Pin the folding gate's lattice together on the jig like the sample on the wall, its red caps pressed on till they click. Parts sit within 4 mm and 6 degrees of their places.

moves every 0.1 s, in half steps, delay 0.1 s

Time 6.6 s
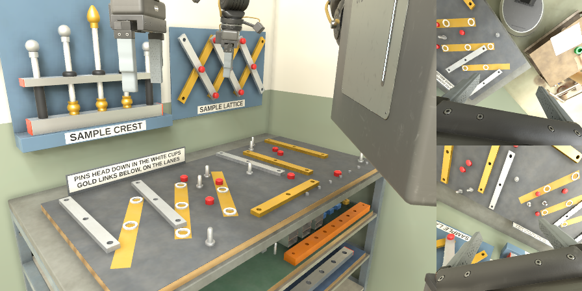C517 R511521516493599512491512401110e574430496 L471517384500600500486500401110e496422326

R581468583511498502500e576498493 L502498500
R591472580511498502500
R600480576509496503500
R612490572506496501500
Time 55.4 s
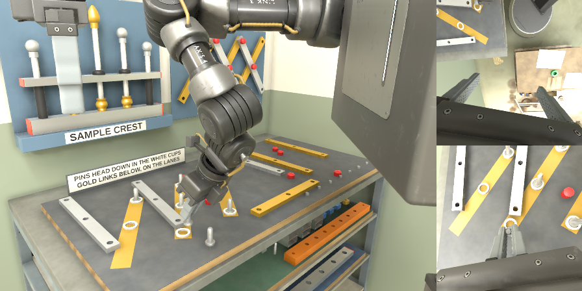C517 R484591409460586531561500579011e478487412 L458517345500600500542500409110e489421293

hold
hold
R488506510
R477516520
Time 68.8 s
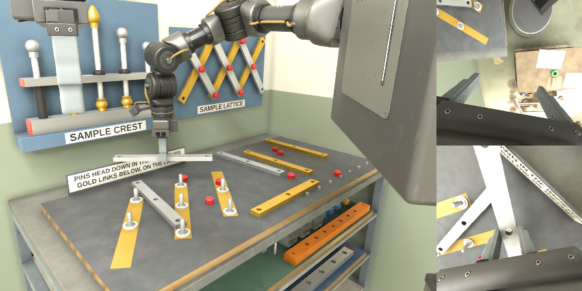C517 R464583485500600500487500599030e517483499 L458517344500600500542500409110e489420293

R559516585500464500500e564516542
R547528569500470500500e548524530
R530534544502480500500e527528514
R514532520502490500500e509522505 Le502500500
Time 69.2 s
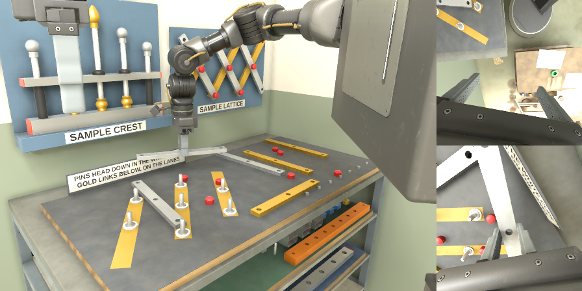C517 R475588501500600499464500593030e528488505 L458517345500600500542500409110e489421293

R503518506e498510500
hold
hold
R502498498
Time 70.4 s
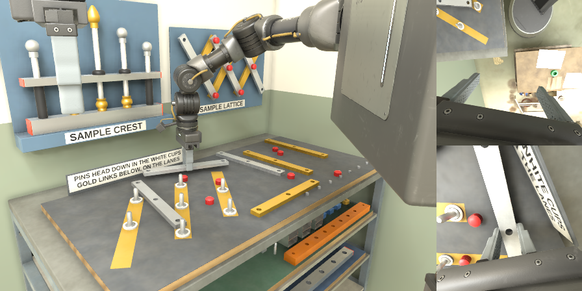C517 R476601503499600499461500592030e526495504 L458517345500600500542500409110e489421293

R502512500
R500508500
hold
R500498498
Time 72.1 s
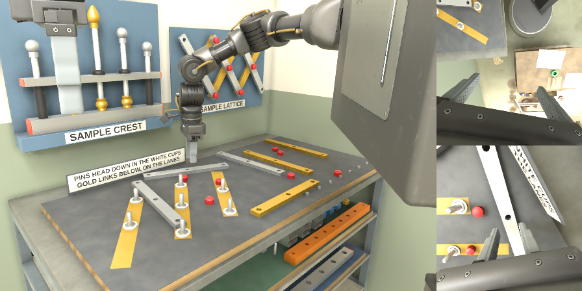C517 R482589505499600500471500596038e539489510 L458517344500600500542500409110e489421293

R614492535500550498500
R616498535500550498500
R614500535500550498500
R613500533500550500500
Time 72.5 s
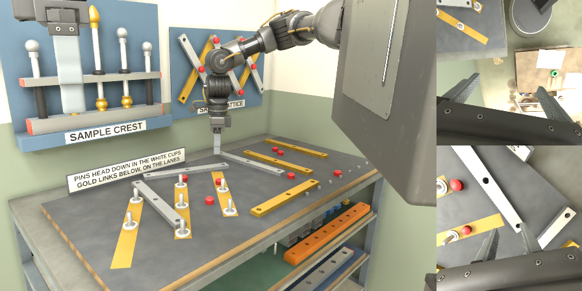C517 R506587512499600500506500600042e563490516 L458517345500600500542500409110e489421293

R615500533500552500500
R616500535500550500500
R614500535500550498500
R611502533500550498500
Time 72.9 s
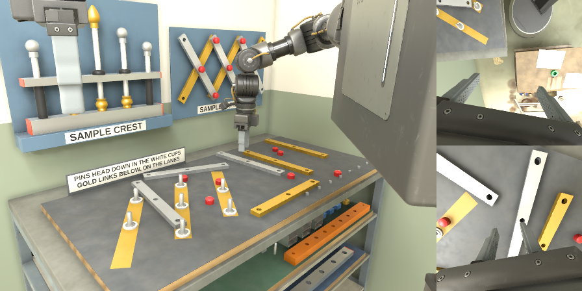C517 R529587520499600500541500591042e587492515 L458517344500600500542500409110e489421293

R600502529500544500500
R590502527500540500500
R567504521500530500500e554510483
R547508514500520498500
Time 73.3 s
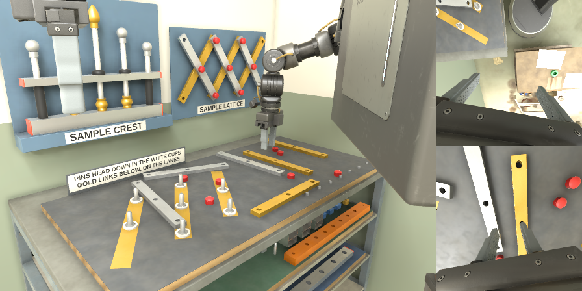C517 R549587526499600500567500574042e604494511 L458517344500600500542500409110e489421293

R521508506500510500500
hold
hold
hold
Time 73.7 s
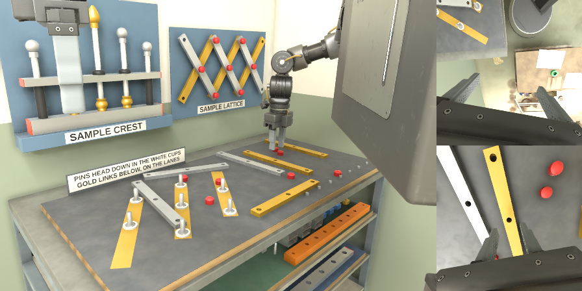C517 R553589528500600500572500569042e606494510 L458517345500600500542500409110e489421293

hold
R502526500
R500552500
R500562500
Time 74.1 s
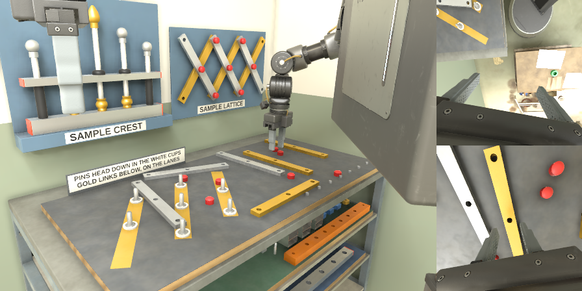C517 R554592527500600500572500569042e604494511 L458517344500600500542500409110e489421293

R500552502
R500536500
R500520500
R500508498
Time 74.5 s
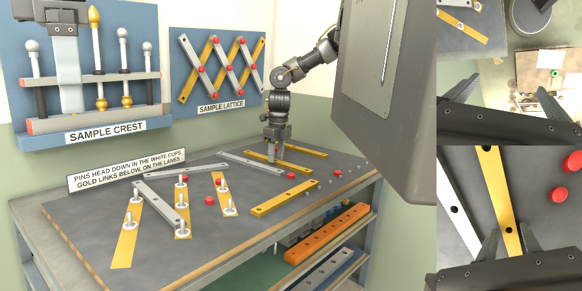C517 R553602528500600500572500569042e599494513 L458517345500600500542500409110e489421293

hold
hold
R500500500500500500460
R502500500500500500460
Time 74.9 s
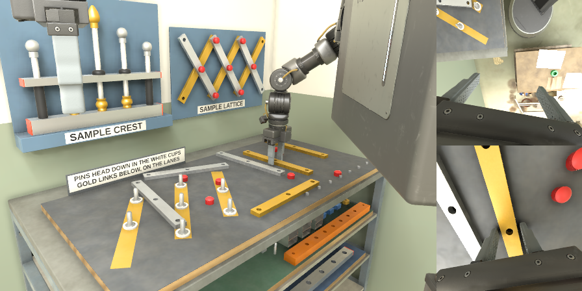C517 R553603528500600500572500569042e599494513 L458517344500600500542500409110e489421293

R502500500500500500460
R500498500500500500469
hold
hold
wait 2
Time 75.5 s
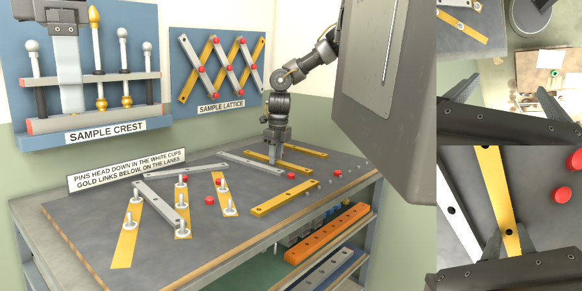C517 R553603528500600500572500569030e599494513 L458517345500600500542500409110e489421293

hold
hold
R500498498
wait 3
R500476498
R497452496
R492428489
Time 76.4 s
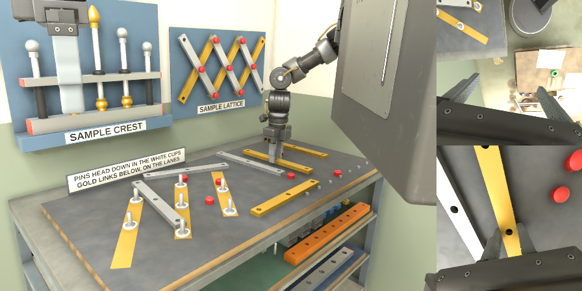C517 R553598527500600500572500570030e601494512 L458517345500600500542500409110e489421293

R482416479500504500500
R460426458500508500500
R438450436500510498500
R424474422500512498500
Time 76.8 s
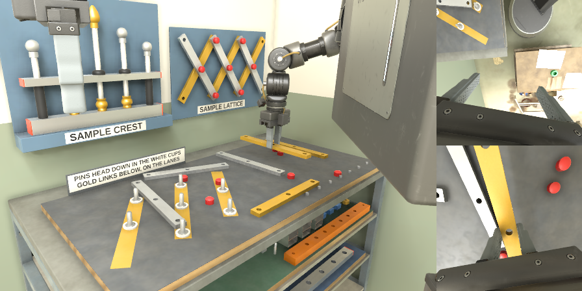C517 R546584519500600500575500566030e601492512 L458517344500600500542500409110e489421293

R419488419500512500500
R421496418500514500500
R423498418498514500500
R423498418498514500500
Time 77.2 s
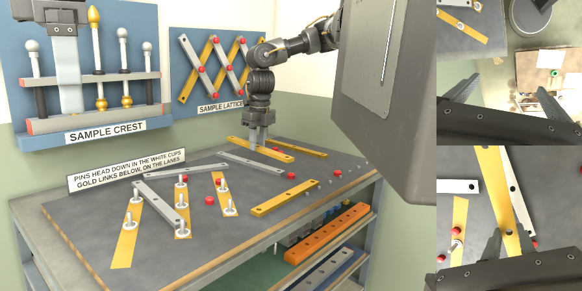C517 R530583503500600500581500558030e584491516 L458517345500600500542500409110e489421293

R421498418500512500500
R421498418500512500500
R421498418500514500500e383492492 Le500500500
R423498418500514500500e382492484
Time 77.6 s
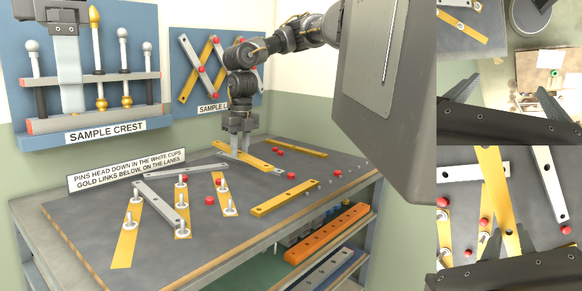C517 R514583486500600500587500550030e560491516 L458517345500600500542500409110e489421293

R423496418500514500500e380492476
R423498418498514500500e383496468
R421496418500514502500
R421496418500512502500
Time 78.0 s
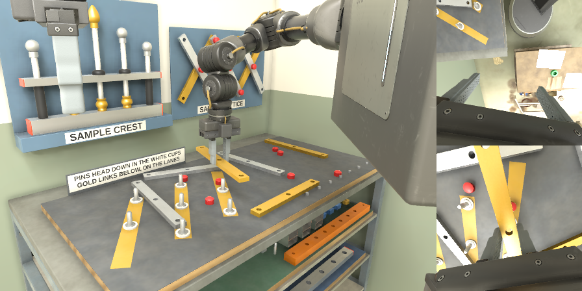C517 R498583469500600500591500541030e535490509 L458517345500600500542500409110e489421293

R423498418500512500500
R425498420500514500500
R423498418500514500500
R423498418500512500500e408496429
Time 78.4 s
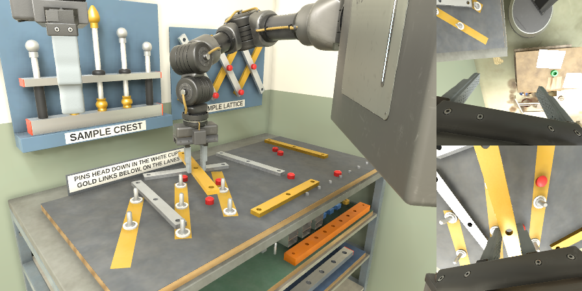C517 R482583452500600501595500532030e514491496 L458517344500600500542500409110e489421293

R423498420498512500500e416492427
R421496420500514502500e422494422
R423496420500514502500e427500419
R423500418500514502500e432504414
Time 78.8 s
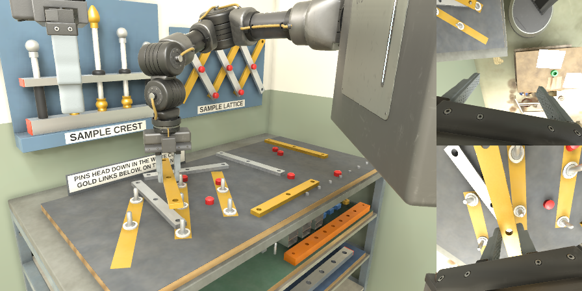C517 R466583435500600501597499523030e498490480 L458517344500600500542500409110e489421293

R423504420498512500500e438508413
R433516428500512500500e451516417
R445524443500510502500e461522430
R465530463500506502500e475522450
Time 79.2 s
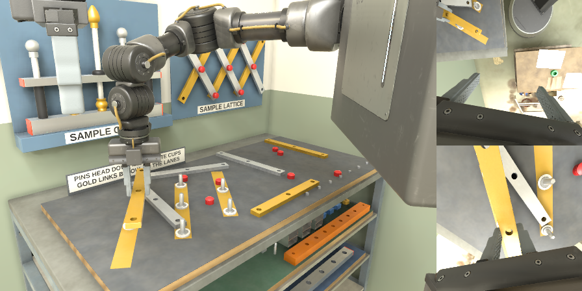C517 R452587420500600500599500514030e487493463 L458517344500600500542500409110e489421293

R483528483
R495518497
R500506500
hold
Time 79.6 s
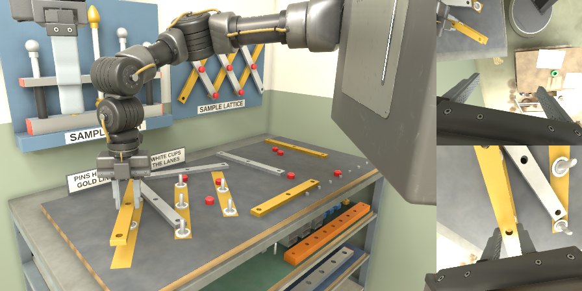C517 R449591418500600500599500513030e486496459 L458517345500600500542500409110e489420293

hold
hold
hold
R500502500500502500500
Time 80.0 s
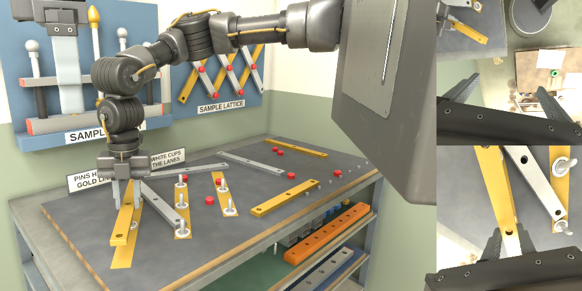C517 R449591418500600500599500513030e486496459 L458517344500600500542500409110e489420293

R500506500
R502508498
R502508498
R502510500
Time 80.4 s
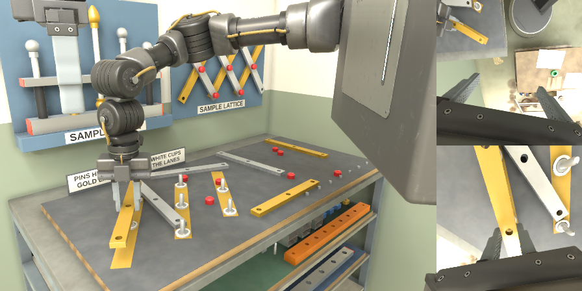C517 R449593418500600500599500512030e486497458 L458517344500600500542500409110e489420293

R500510500
R500510500
R500510500
R500510500
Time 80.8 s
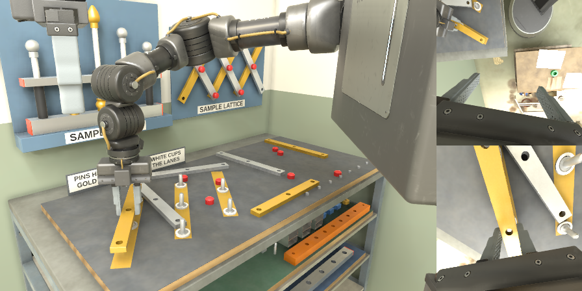C517 R449595418500600500599500512030e486499458 L458517344500600500542500409110e489420293

R500510500
R502510500
R502510500
R500510500
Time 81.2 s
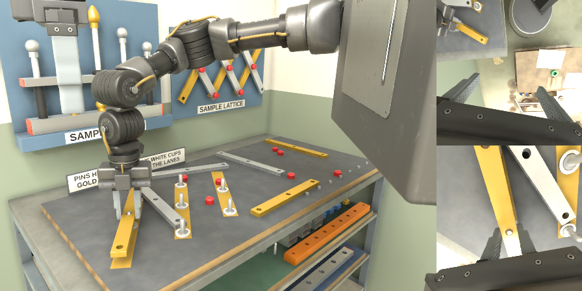C517 R450598418500600500599500512030e486501458 L458517344500600500542500409110e489420293

R500510500
R500508500
R502508500
R502510500
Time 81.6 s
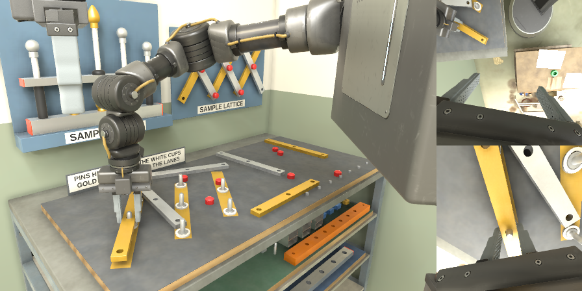C517 R449600418500600500599500512030e486502457 L458517344500600500542500409110e489420293

R502508500
hold
hold
R500500500500500500510
R500500500500500500508
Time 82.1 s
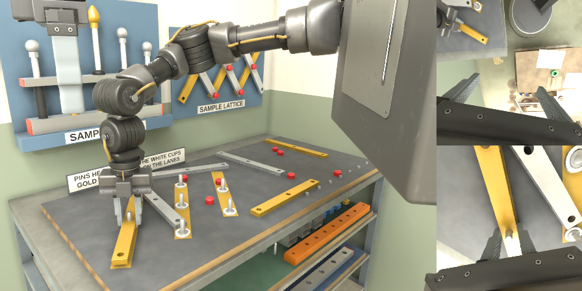C517 R450601418500600500599500512030e486503457 L458517344500600500542500409110e489420293

hold
hold
R500496500
R500476500
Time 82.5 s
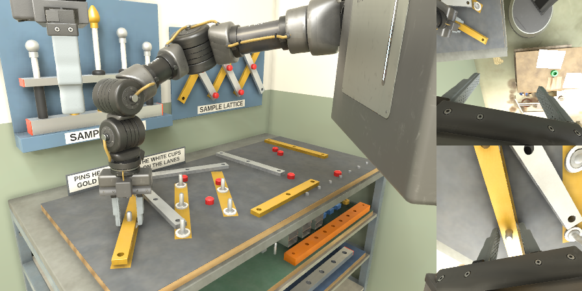C517 R450601418500600500599500512038e486503457 L458517344500600500542500409110e489420293

R503454506500498500500
R511440527500488500500
R519438553500476500504
R528454580500464500500e533454571
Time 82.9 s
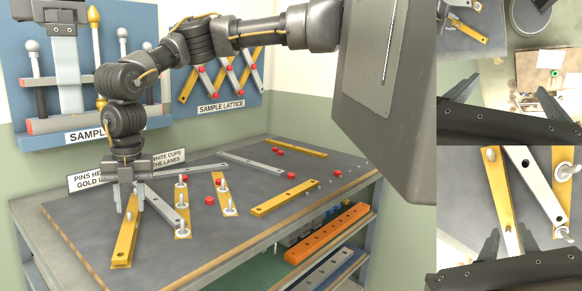C517 R451590423500600500598500521038e488495464 L458517344500600500542500409110e489420293

R533476596500456500500e540466576
R533494594500456498500e542476568
R528500580500462498500
R521506561500472500500
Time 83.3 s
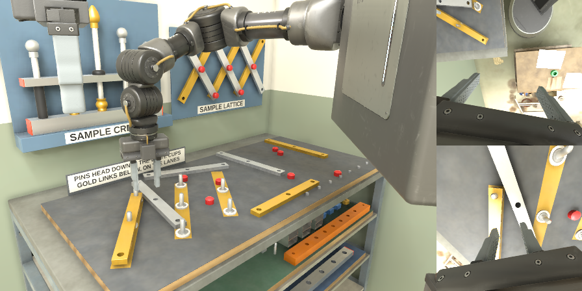C517 R457587442500600500588500548042e497490478 L458517345500600500542500409110e489420293

R513508542500480500500
R508506521500490500500
hold
hold
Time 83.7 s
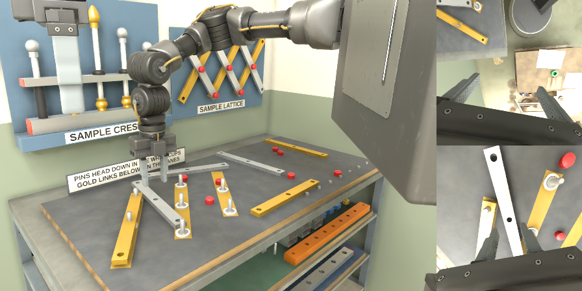C517 R459589447500600500583500556042e500490482 L458517344500600500542500409110e489420293

hold
R500526500
R500552500
R500564500
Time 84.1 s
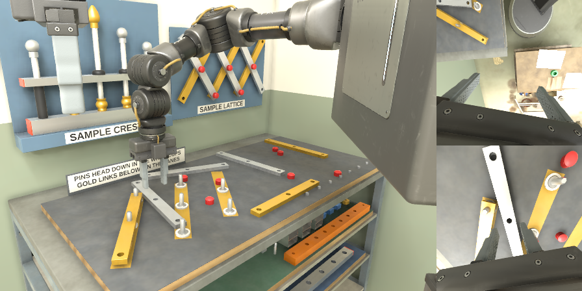C517 R459594447500600500583500556042e499493481 L458517344500600500542500409110e489420293

R498554500
R500538500
R502522500
R500508498
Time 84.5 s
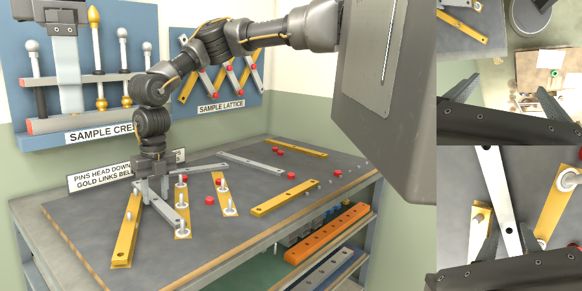C517 R459602447500600500583500556042e499499480 L458517344500600500542500409110e489420293

hold
hold
R500500500500500500460
R500500500500500500460
R500500500500500500460
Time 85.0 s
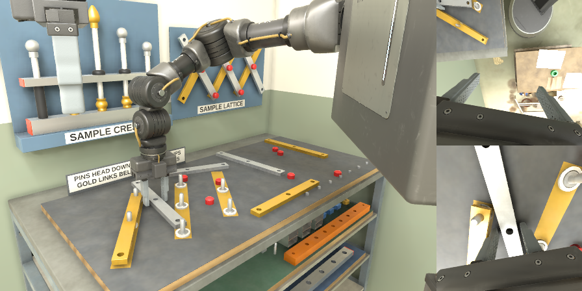C517 R459603447500600500583500556041e498499480 L458517344500600500542500409110e489420293

R500500500500500500467
hold
hold
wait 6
R502478502
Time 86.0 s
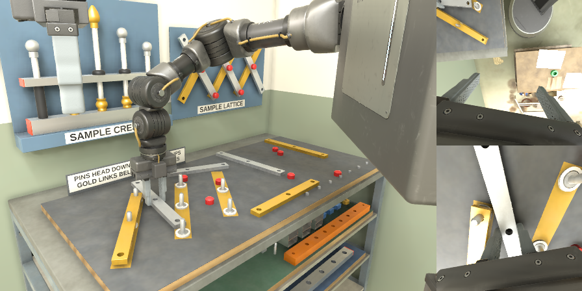C517 R459603447500600500583500556030e498499480 L458517344500600500542500409110e489420293

R502454502
R509426507
R523414516500498500500e522438533
R549426536500496500500
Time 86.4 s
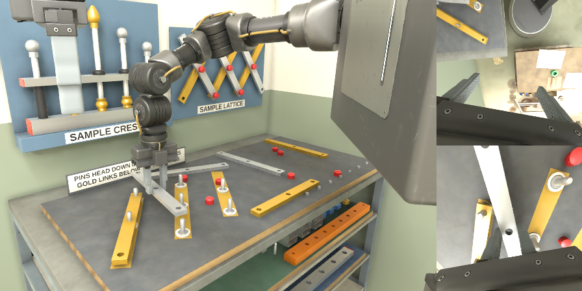C517 R461590449500600500582500557030e501491484 L458517344500600500542500409110e489420293

R572448554500496500500
R587474566500494498500
R589490570500494498500
R589498570500494500500
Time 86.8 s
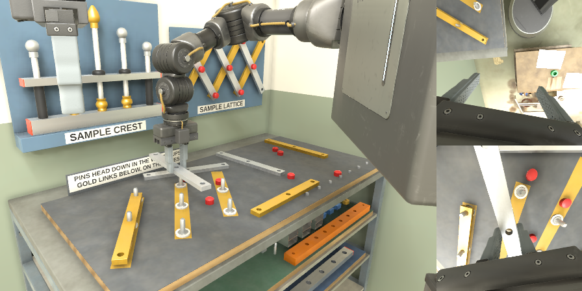C517 R477583462500600500580500560030e517486498 L458517345500600500542500409110e489420293

R589498568500494500500
R589498566500494500500
R591498565500494498500
R591498567500494498500
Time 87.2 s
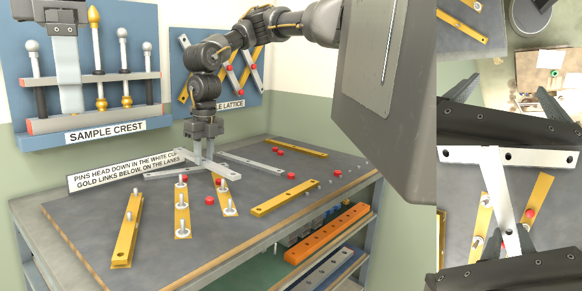C517 R495583476500600500577500563030e538487510 L458517344500600500542500409110e489420293

R591498569500494500500
R589498568502494500500
R589498568502494500500
R589498568
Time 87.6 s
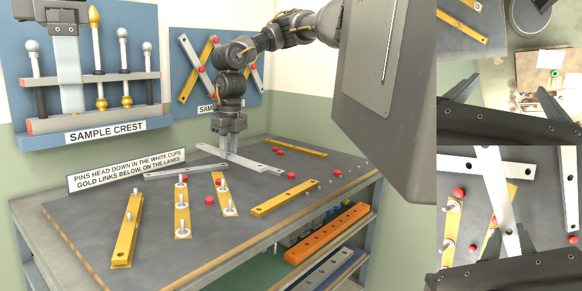C517 R514583491500600500574500567030e562489516 L458517345500600500542500409110e489420293

R589498566500496500500
R589498566500494500500
R589498568500494500500
R591500569500494500500
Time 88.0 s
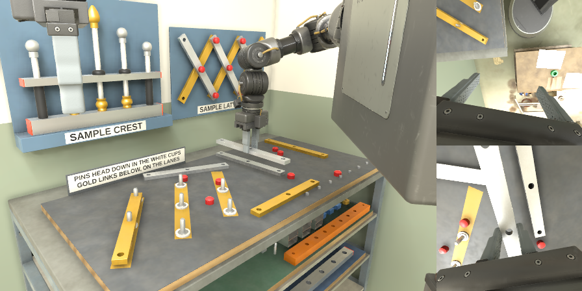C517 R532583505500600500572500570030e587492515 L458517345500600500542500409110e489420293

R589500568500494500500e594498480
R589498568502494500500e583486477
R589498568502494500500e571474477 Le500502500
R589500568502494500500e565478477
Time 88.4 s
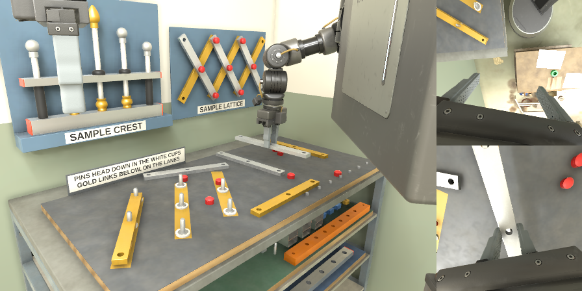C517 R550584519500600500568501573030e605490511 L458517345500600500542500409110e489421293

R587504566
R577516560500496500500
R565526548500496500500
R542532531
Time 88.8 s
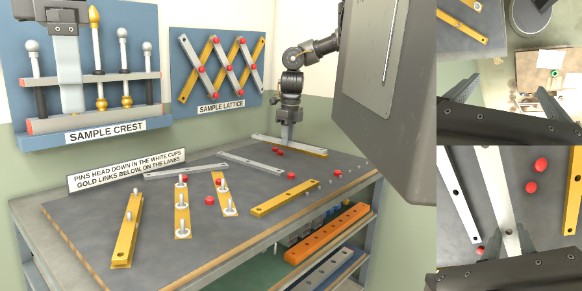C517 R566587532499600500566501575030e613488507 L458517345500600500542500409110e489421293

R521530515502498498500
R507518505
hold
R500498498
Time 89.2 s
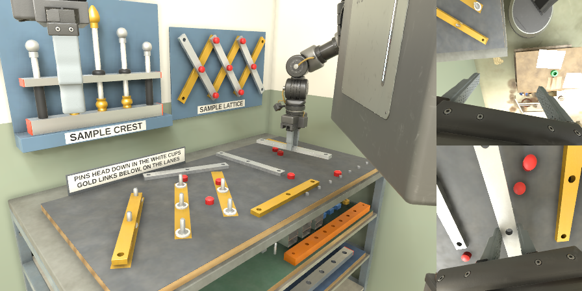C517 R569592534500600500565500576030e613488508 L458517345500600500542500409110e489421293

hold
hold
hold
R500520500
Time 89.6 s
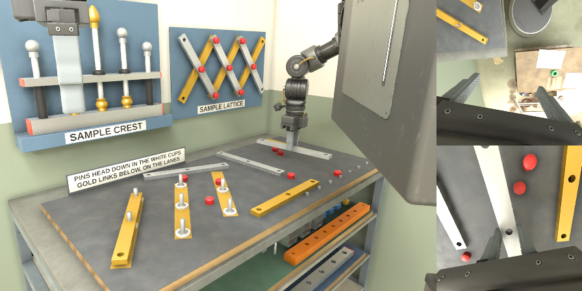C517 R569592534500600500565500576030e613488508 L458517345500600500542500409110e489421293

R500540500
R500542500e485518505
R500530500e490514504
R500520498
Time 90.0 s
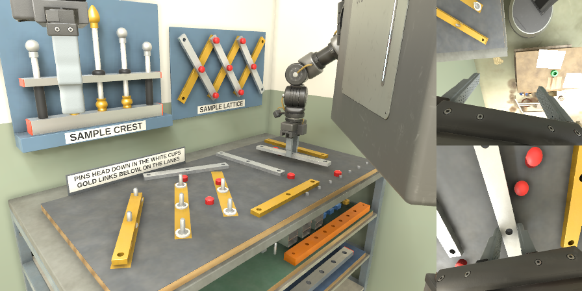C517 R569599534500600500565500576030e610491509 L458517345500600500542500409110e489421293

R502516498
R500512498
R500508498
R500504498
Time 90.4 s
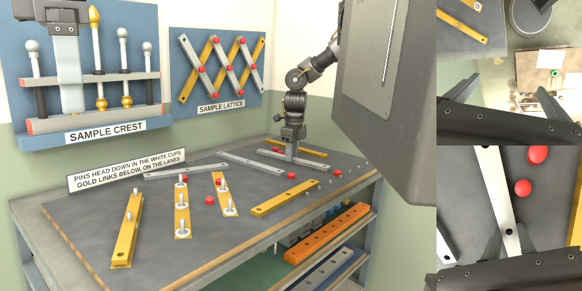C517 R569603534500600500565500576030e608492510 L458517344500600500542500409110e489421293

R500500500
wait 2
R500502500500500500510
R500502500500500500508
hold
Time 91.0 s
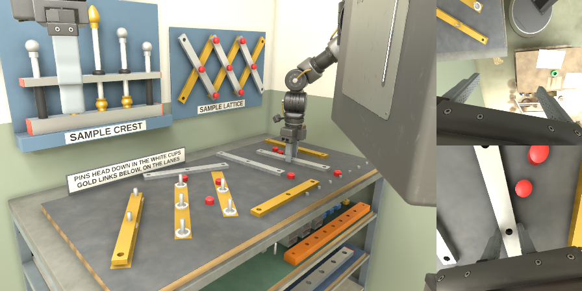C517 R569603534500600500565500576039e607492510 L458517344500600500542500409110e489421293

hold
R500488500
R500468500
R506448509500502500500
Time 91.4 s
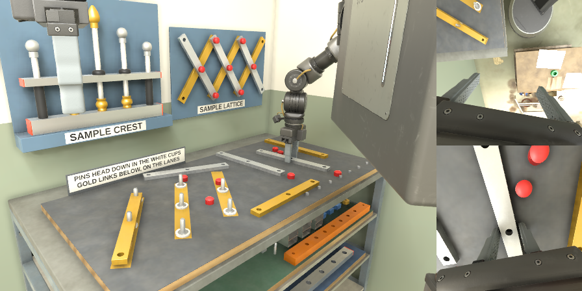C517 R569601534500600500565500576038e609491509 L458517345500600500542500409110e489421293

R511434527
R519438551500504500504
R523456575500506500500e492494503
R528478591500508500500e476504512
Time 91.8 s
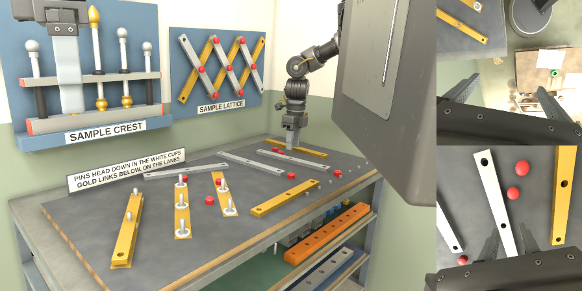C517 R571589541500600500567500574038e611488508 L458517344500600500542500409110e489421293

R529492598500508500500
R529500594500508500500
R527504583500508500500
R522504567502506498500
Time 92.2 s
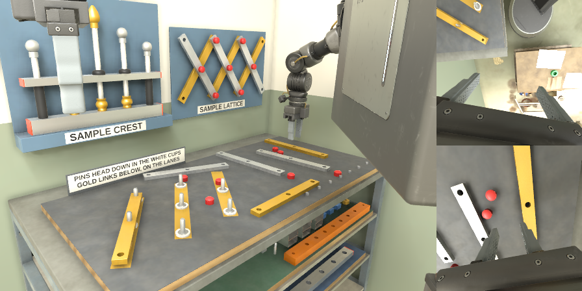C517 R577588561499600499571501570042e600489513 L458517345500600500542500409110e489421293

R514506548502504498500
R509506529
hold
R503500504
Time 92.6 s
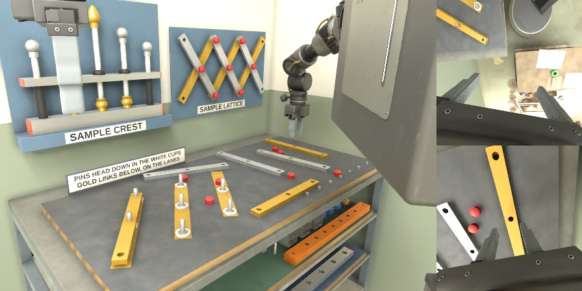C517 R580589570500600500573500568042e592491515 L458517344500600500542500409110e489421293

hold
hold
R500526498
R500554500
